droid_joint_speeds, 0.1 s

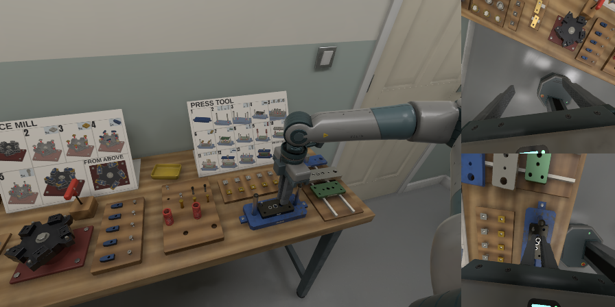R joints 100 66 -111 121 -92 78 -28, 488 -371 890, -1 0 -100, -99 13 1, 13. L joints 110 76 -78 128 -65 111 -98, 391 401 1125, -1 0 -100, 41 -91 0, 128. Torso joints 683. Base. Camera 134 -35 1422, 73 -31 -61, -39 -92 0

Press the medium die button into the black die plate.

[-0.05, -0.01, -0.01, -0.01, -0.04, -0.04, 0.01, 1.00, 0.00, 0.00, 0.00, 0.00, 0.00, 0.00, 0.00, 0.00, 0.000, 0.000, 0.000, 0.00]
